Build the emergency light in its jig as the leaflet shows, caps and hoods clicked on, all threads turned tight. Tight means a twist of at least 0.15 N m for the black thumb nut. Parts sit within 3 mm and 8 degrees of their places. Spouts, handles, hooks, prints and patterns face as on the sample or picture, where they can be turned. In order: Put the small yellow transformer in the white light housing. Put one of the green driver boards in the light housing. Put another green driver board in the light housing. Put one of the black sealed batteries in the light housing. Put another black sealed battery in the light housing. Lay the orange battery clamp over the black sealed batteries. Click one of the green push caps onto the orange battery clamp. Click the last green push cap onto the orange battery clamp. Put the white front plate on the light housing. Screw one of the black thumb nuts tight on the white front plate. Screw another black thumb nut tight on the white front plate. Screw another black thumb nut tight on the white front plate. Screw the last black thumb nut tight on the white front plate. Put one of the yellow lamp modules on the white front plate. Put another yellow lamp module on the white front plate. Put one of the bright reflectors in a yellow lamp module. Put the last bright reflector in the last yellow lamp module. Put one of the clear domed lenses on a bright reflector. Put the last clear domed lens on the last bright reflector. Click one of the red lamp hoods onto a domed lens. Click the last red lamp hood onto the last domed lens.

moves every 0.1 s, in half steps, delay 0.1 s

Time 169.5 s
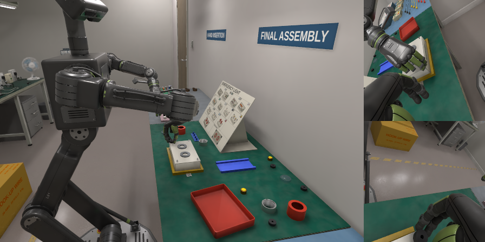C522 R486625497500600499429501570014t514532624i524561625m506560625r490541563l479540557e499552412 L464602545501600499458501591061t515491625i523415626m506416625r490460566l478461560e387538592

R500498496501574498500t503516495r500500497l500500498 L499498497
R499498497502568501500t503518494i498490497r500500497l500500498e508440491
R499498497502556501500t503520493i497488496m500490496r500500497l500500498
R499498497500546500500t503523491i497487495m500489495l500501498e503446514
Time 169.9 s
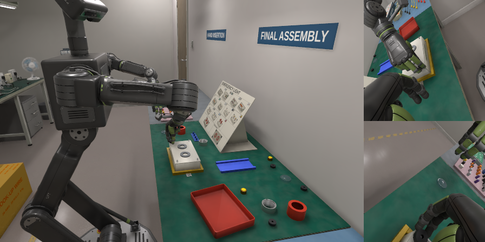C522 R486625496500600499470500596013t515532624i524561625m505560625r490540560l479540554e501540408 L464602545501600499458501591061t515491625i523415626m506416625r490460566l478461560e388538592

R497498497500544500500r500501497l500501498e501488498 Le500504500
R496500494500550500500l500501498e498542475
R498500495500556500500l500501498
R500500496500560500500r499501499
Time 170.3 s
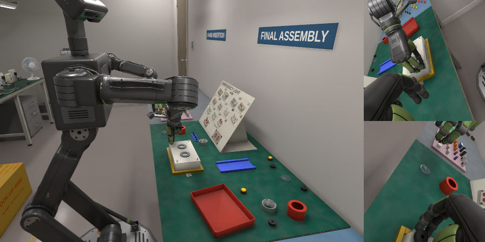C522 R485625496499600499506501600013t515533624i524561625m505560625r490541557l478541552e500545404 L464602545501600499458501591061t515491625i523415626m506416625r490460566l478461560e388538592

R499500497500568500500
R501498498500562500500
R501498498500534500500r500501499
hold
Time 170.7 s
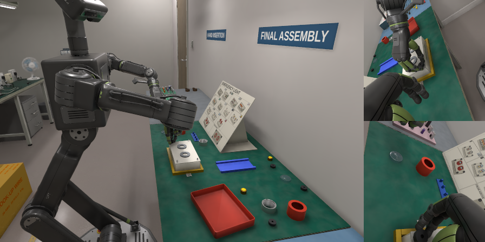C522 R485625496499600500543501590013t516533624i524561625m505560625r490542556l478542551e498557402 L464602545501600499458501591061t515491625i523415626m506416625r490460566l478461560e388538592

hold
hold
hold
R499498497501526498500
R498498499501552498500
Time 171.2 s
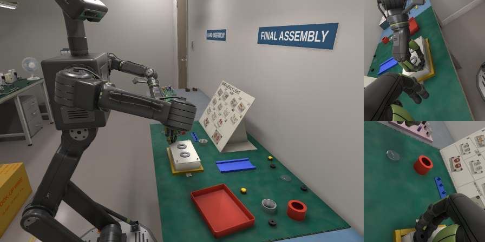C522 R485625496499600500549501587013t516533624i524561625m505560625r490543556l478542551e497558403 L464602545501600499458501591061t515491625i523415626m506416625r490460566l478461560e388538592

R496496500500562500500e488538538
R496496500500564500500
R496498500500564500500
R496498498500564500500e482532551
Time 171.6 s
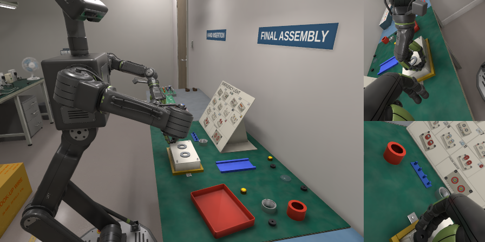C522 R485625496499600500583501555013t515532624i524561625m505560625r490543556l478542551e494567411 L464602545501600499458501591061t515491625i523415626m506416625r490460566l478461560e388538592

R496498498500562500500
R496498498498558499500
R496498498498538499500
hold
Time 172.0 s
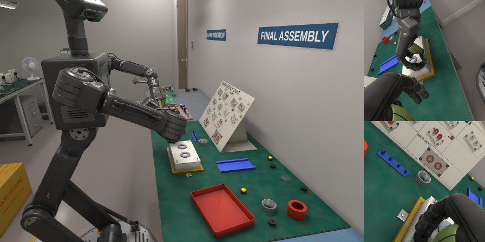C522 R485625497500600500598500519013t514533624i524561625m505560625r490543556l478542551e490573420 L464602545501600499458501591061t515491625i523415626m506416625r490460566l478461560e388538592

hold
hold
hold
R500498500
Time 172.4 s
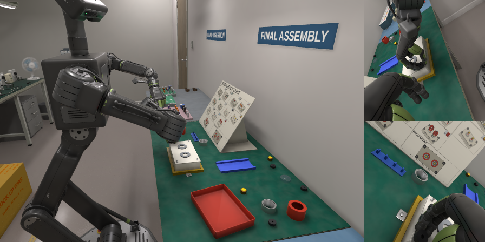C522 R485625497500600500598500519013t514533624i524561625m505560625r490543556l478542551e490573420 L464602545501600499458501591061t515491625i523415626m506416625r490460566l478461560e388538592

hold
hold
R501498498t504517494i498490497m500491496
R503498499t501506498i499497499m500497499
R504496500t500499500i500501500m500501500
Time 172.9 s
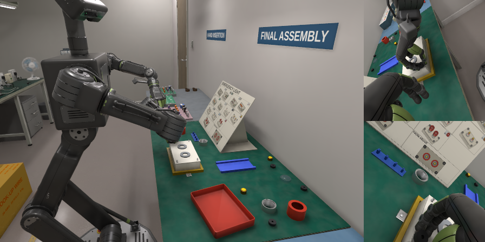C522 R486625497500600500598500519014t514531624i524561625m505560625r490543556l478542551e490573421 L464602545501600499458501591061t515491625i523415626m506416625r490460566l478461560e388538592

R504494500500498500500t500498500i500504500m500504500
R506492501503488493500t500497500i500505500m500506500
R507492505505474485500t501492500i500510500m500511500r500500503l501498502e513480490
R507494520503468488500t501493499m501509500r500499504l501498505
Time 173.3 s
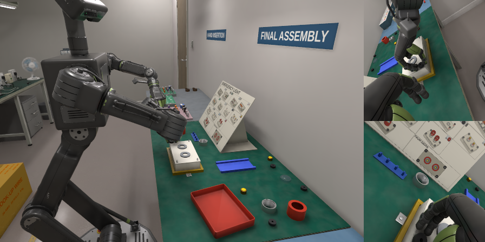C522 R487624498505600501596495528028t514523625i524566625m505566625r490543556l478541551e492571419 L464602545501600499458501591061t515491625i523415626m506416625r490460566l478461560e388538592

R511496535502468496500t502495499r500498507l500499504
R523496538502468501500r500499504l500499503
R537498525500468500500t503503500r500501503l500500502
R540498493500468500500t501504500r500500502
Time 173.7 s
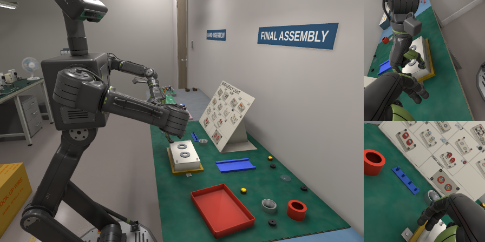C522 R492624505506600503586493550040t516517624i524572625m506572625r490541563l478539556e494566418 L464602545501600499458501591061t515491625i523415626m506416625r490460566l478461560e388538592

R528498466502468501500t500504500r500500502l501500502e517472440
R499500456502466501500e514476438
R471500461502466501500t498501501r500500502l500500502e507484449
R454498480500468500500t499499501r500499501l500500502
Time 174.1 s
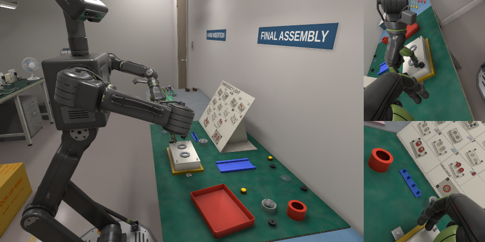C522 R493624498505600505571493570034t515523624i524572625m506572625r490541565l479539558e497561406 L464602545501600500458501591061t515491625i523415626m506416625r490460566l478461560e388538592

R449498502500468500500r500499501
R457500525500468500500t502496501
R467498540501466503500t506495501
R483498549501466503500t512497501
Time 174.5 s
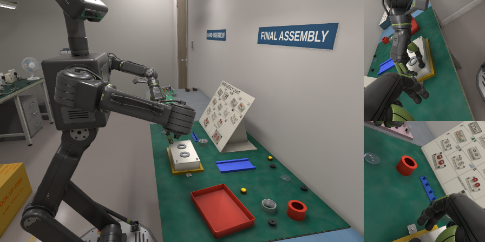C522 R487624501504600505552493585040t501517623i524572625m506572625r490540566l479539560e497559407 L464602545501600500458501591061t515491625i523415626m506416625r490460566l478461560e388538592

R501498548501468503500t518502501e507470534
R518498529501468503500t523511502e509462515
R528498506504468502500t525520501e509458493
R519500482504470502500t521526500e507466473
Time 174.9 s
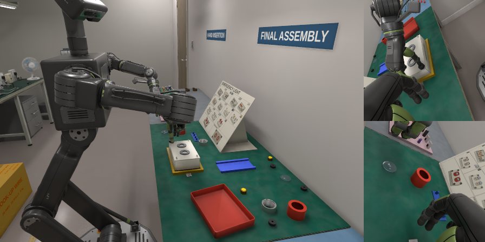C522 R490623505502600505530494595056t513501624i524572625m506572625r490540566l479539560e499550409 L464602545501600500458501591061t515491625i523415626m506416625r490460566l478461560e387538592

R501502468504470502500t515531498e505470467
R477500468504468502500t510530497e504470476
R460498476503470499500t505524496e503474488
R465498489502482501500t504518496
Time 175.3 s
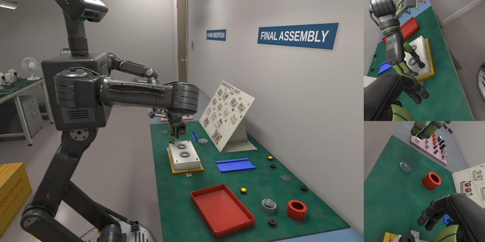C522 R489624498501600507507493600031t519526624i524572625m506572625r490540566l479539560e500543404 L464602545501600499458501591061t515491625i523415626m506416625r490460566l478461560e387538592

Rt506512497
Rt507509498
R486496503t507507498
Rt508506499
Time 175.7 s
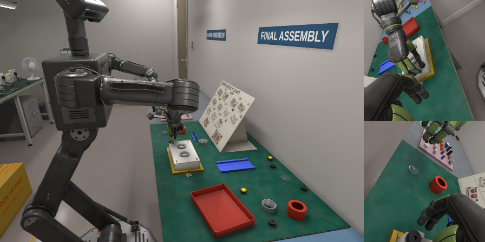C522 R487624498500600507504493600029t515528623i524572625m506572625r490540566l479539560e500542404 L464602545501600499458501591061t515491625i523415626m506416625r490460566l478461560e387538592

R488498502499500502500t504503500i500496500m500496500
R486500496492500503500t501498501
R484504491486502503500t501497501m500496501
R489504491488502502500t502496501i500496501m500496501
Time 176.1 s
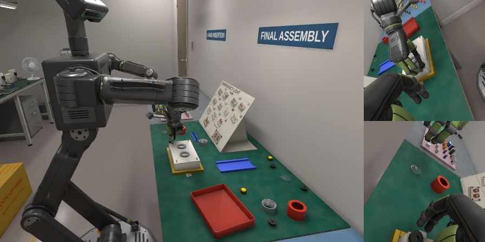C522 R485625497499600502504498600027t515527624i524568625m506569625r490540566l479539560e501540406 L464602545501600499458501591061t515491625i523415626m506416625r490460566l478461560e387538592

Rm500495500
R502500496i500496500m500494499
Ri500493500m500494500
Rm500499500
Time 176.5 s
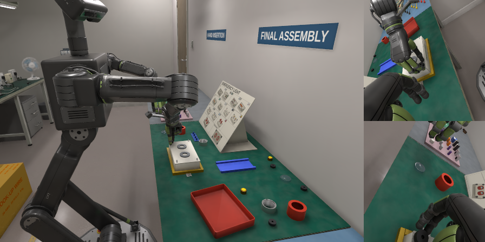C522 R485625496499600500504500600023t516525625i524563626m506564626r490540566l479539560e501539407 L464602545501600499458501591061t515491625i523415626m506416625r490460566l478461560e388538592

Ri500494500
R499500497500502500500t500504499i499498499m500497499
R499500497500506500500t500512497i498494497m500493497r500500498l500500498
R500500496500512500500t501521494i498490496m499489496r500500497l501500497
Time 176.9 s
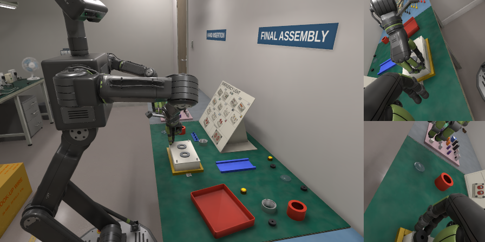C522 R485625496499600499506501600017t516529624i524560625m506562625r490540565l478539559e501540407 L464602545501600499458501591061t515491625i523415626m506416625r490460566l478461560e388538592

R498500495500522500500t502523492i498488495m499487494
R498500495500540500500r500500497l501501497
R500500496500558500500t504522493m499485494r500500497
R500498496500568500500i498491497m499484493l500500498e490558509
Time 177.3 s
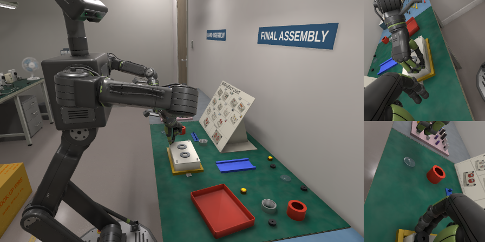C522 R484625497499600500533500595015t511531623i524557624m507565626r490540561l479540556e499550404 L464602545501600499458501591061t515491625i523415626m506416625r490460566l478461560e388538592

R502500494498570499500t509522493m498482492r500500497l500500498
R502500494498570499500t508521493i498491497m498482493l500500498
R503500493498570499500
R505500489496572498500i499495498m497481492r500501498l500501498e485536550
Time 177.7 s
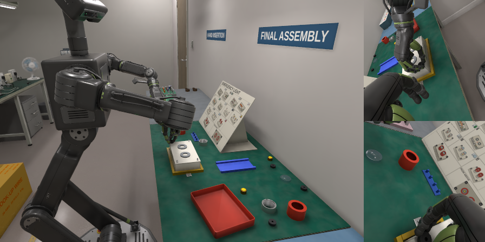C522 R484624498499600502573500568011t508533623i522551623m510568628r490540559l479540553e497561409 L464602545501600499458501591061t515491625i523415626m506416625r490460566l478461560e388538592

R505502489496572498500e483534556
R507502488496572500500t510521493i499495499m495476491e480532557
R509502484496568500500r499501499l500501499e479530554
R509504480494546499500l500501499
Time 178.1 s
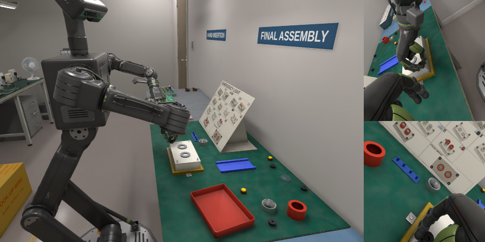C522 R483624499499600503596500528003t511540622i521547622m513569629r490541557l478541552e493567420 L464602546501600499458501591061t515491625i523415626m506416625r490460566l478461560e388538592

Rt506517494i500497499m492475490r500501499
Rt506517493i500496498r500501499
Rm492475489r500502499
R498498495500500500500t505516493i499495498m494474489
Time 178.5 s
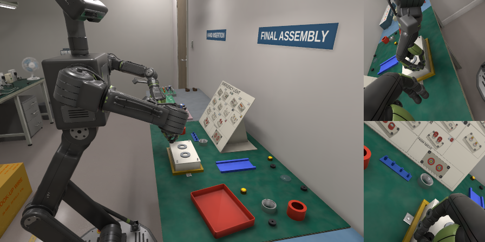C522 R484624500499600504598500522000t513544620i523548622m510567629r490543556l478542551e492568422 L464602546501600499458501591061t515491625i523415626m506416625r490460566l478461560e388538592

Ri498494498
Rt505512495
R497500488t504510495
R497502488m497483492
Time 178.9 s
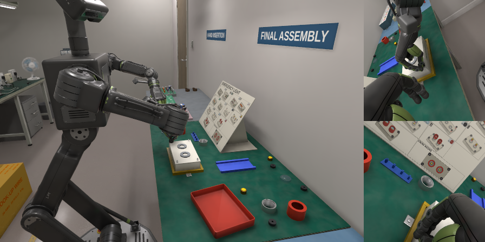C522 R484623501499600506597499523000t513547619i523548623m508558627r490543556l478542551e492568422 L464602545501600500458501591061t515491625i523415626m506416625r490460566l478461560e388538592

hold
Rt505511496i498492497
R496500483t505510496
R495496482t505510496
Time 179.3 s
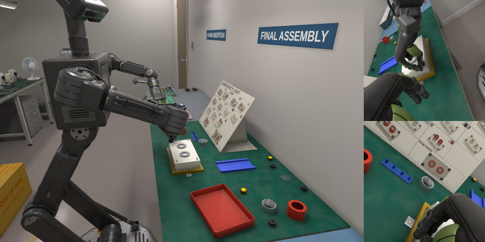C522 R484623501499600505597499522000t512549619i523548624m504556626r490543556l478542551e492568422 L464602545501600499458501591061t515491625i523415626m506416625r490460566l478461560e388538592

R494492484m501485492
R495484487
R497476488t504511495i498492496m500484492
R497478492
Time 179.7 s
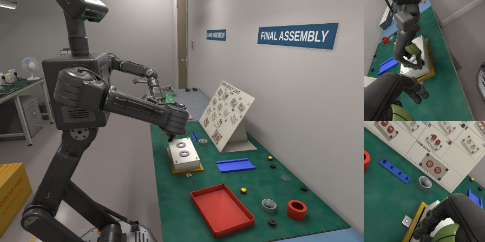C522 R484620500499600504598500522000t514549619i523548624m510555626r490543556l478542551e493567422 L464602545501600499458501591061t515491625i523415626m506416625r490460566l478461560e388538592

R496488494i497491496
Rt503512495
Rm495484492
hold
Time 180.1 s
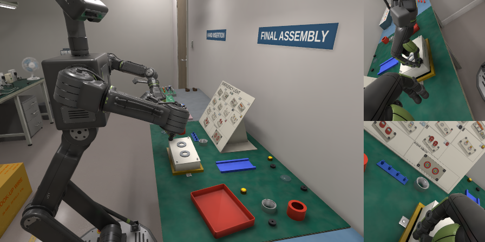C522 R484619500499600504598500521000t514549620i523547624m509555627r490543556l478542551e493567422 L464602545501600499458501591061t515491625i523415626m506416625r490460566l478461560e388538592

R497500488496502500500t503506497i498496498m496488493r500499501l500499501
R500506474491506501500t503490502i501509501m499501497r500498503l500500503
R500508470491506501500t502476504i502519502m500515499r500496506l501498507
Rt501472505i501521501m500515499r500498506l501498507
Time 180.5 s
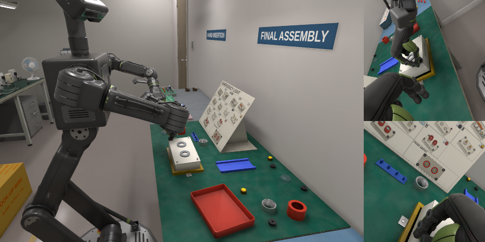C522 R484619498500600501598500519000t518548619i524556625m507562626r490541559l478541554e493567422 L464602546501600499458501591061t515491625i523415626m506416625r490460566l478461560e387538592

R498506480496496500500t497472506m499514499
R499500493498486499500i499509500m499506499r500500502e505488498
R499498502500458500500t499496500m499501499r500500502l500500501
R500498504500424500500r500500502e525458443
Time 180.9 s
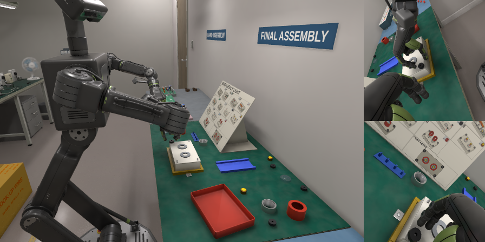C522 R484620496499600499594501533037t515521625i524572625m506574625r490540564l478539559e494565418 L464602544501600500458501591061t515491625i523415626m506416625r490460566l478461560e388538592

R502498501500402500500m500498500r500500502
R500498496500396500500r500500502e521442426
R500496496502396501500
R499498497501398503500e514424467
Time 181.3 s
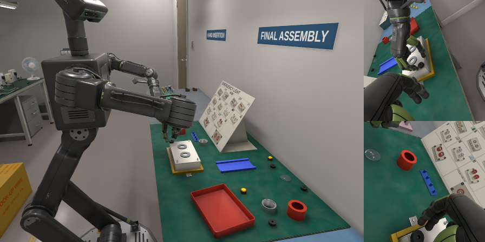C522 R485621496500600498548502588036t515521624i523572625m506572625r490540566l478539559e499553404 L464602545501600499458501591061t515491625i523415626m506416625r490460566l478461560e388538592

R500506500502428501500
R502516501504468500500
R498518499502492501500
R499508497
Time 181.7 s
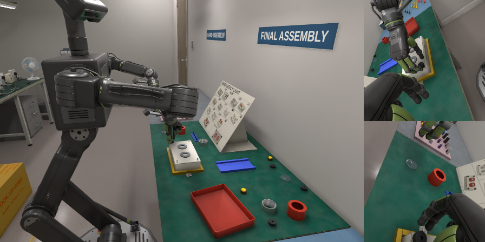C522 R485624496500600499516501599036t515521624i523572625m506572625r490540566l478539559e500547403 L464602545501600499458501591061t515491625i523415626m506416625r490460566l478461560e387538592

hold
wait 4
R498498499
hold
hold
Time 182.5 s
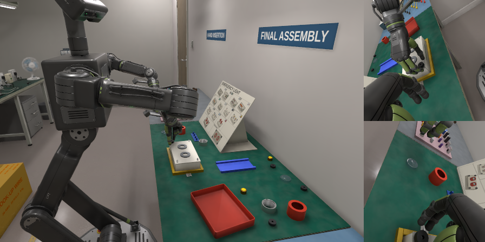C522 R485624496500600499517501599036t515521624i523572625m506572625r490540566l478539559e500548403 L464602545501600499458501591061t515491625i523415626m506416625r490460566l478461560e387538592

R503500497t500502500i500498500m500498500
R508504497t500505500i500495500m500495500
hold
R501500498t500504500i500495500m500495500
R501498498t500504500i500495500m500495500
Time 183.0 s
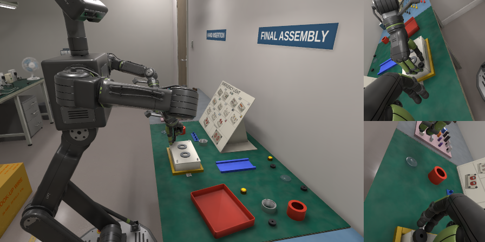C522 R486625496499600499517501599028t515525624i523568625m506568625r490540566l478539559e500548403 L464602545501600499458501591061t515491625i523415626m506416625r490460566l478461560e387538592

Rt500504500i500495500m500495500
Rt500504500i500495500m500495500
Rt500504500i500500499m500495500
R499498497502502501500t500504500i500501499m500495500
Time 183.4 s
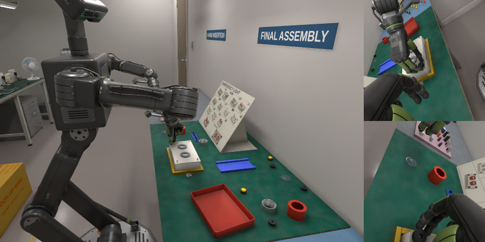C522 R486625496500600499517501599019t515529624i524564626m506562625r490540566l478539559e500548403 L464602545501600499458501591061t515491625i523415626m506416625r490460566l478461560e387538592

R497498497502506501500t500502500i500501500m500495500
R497498497500512500500t500504499i500498500m500498499
R497500497500522500500t501512496i499493499m500494497r500501498l501500498
R497500497500544500500t502514496i499493498m500494496r500500497
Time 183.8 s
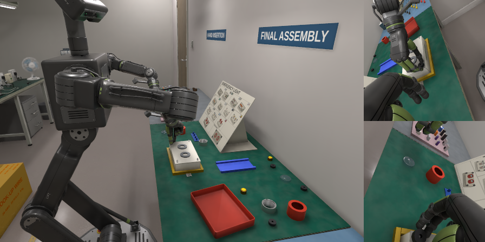C522 R486625496499600500523500597016t515531624i524564625m506560626r490540566l478539559e499551402 L464602545501600499458501591061t515491625i523415626m506416625r490460566l478461560e387538592

R496498498500564500500t502511497l501500497e489550515
R496498498500574500500t503513496i499494498m499492496r500500497
R496498498501574498500t505515495i499494498m499490496r500500497l500500498
R496498498499574497500t507518494i499493498m499489495r500500497l500500498e484544552
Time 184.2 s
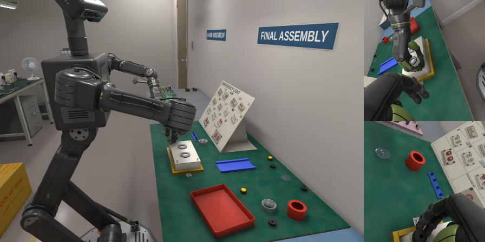C522 R486625496499600500565501576013t511533623i524562625m506560625r490540562l479539556e496562407 L464602545501600499458501591061t515491625i523415626m506416625r490460566l478461560e387538592

R497498497498576499500t509520493i498492498m499487494r500500497l500500498
R498498499500576500500t511522492i498491497m499487494l500501498
R498498499500570500500t512521492r500501497l500501498e476534561
R496498498498544499500t514521492l500501498
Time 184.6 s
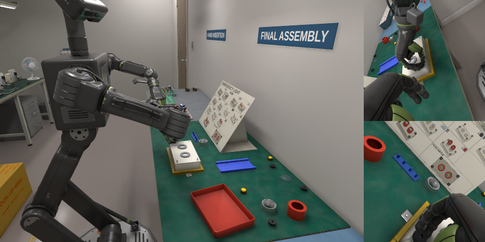C522 R486625496499600501595500532010t507535623i524561625m505559625r490540559l479540554e492570418 L464602545501600499458501591061t515491625i523415626m506416625r490460566l478461560e388538592

R497496497498518499500t516521492r500501498l500501498
hold
Rt516521492i497490496r500501499l500501499
Rt512516495i497492497m500491496
